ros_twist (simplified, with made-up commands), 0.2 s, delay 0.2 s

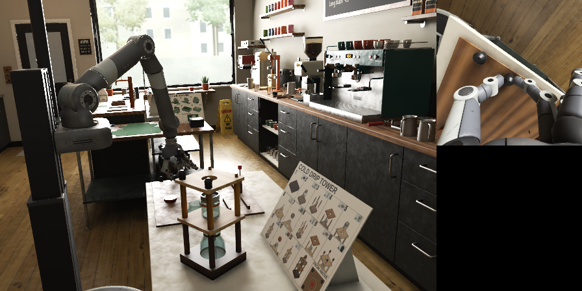R 466 273 817, 4 2 -100, 90 43 4, 17, tips 0 -22 175, 30 122 159, 0 18 177, -30 122 159. Base. Camera 119 -1527 1427, 30 92 -25, 95 -32 -4

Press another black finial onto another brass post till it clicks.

twist: {linear: {x: 0.000, y: 0.001, z: 0.029}, angular: {x: 0.00, y: 0.00, z: 0.00}}
gripper: {position: 0.001}
thumb: {thumb_x: 0.000, thumb_y: 0.000, thumb_z: 0.000}
index: {index_x: 0.000, index_y: -0.024, index_z: 0.019}
middle: {middle_x: 0.000, middle_y: -0.007, middle_z: -0.002}
ring: {ring_x: 0.000, ring_y: -0.024, ring_z: 0.019}
cmd_vel: {linear: {x: 0.000, y: 0.000}, angular: {z: 0.00}}
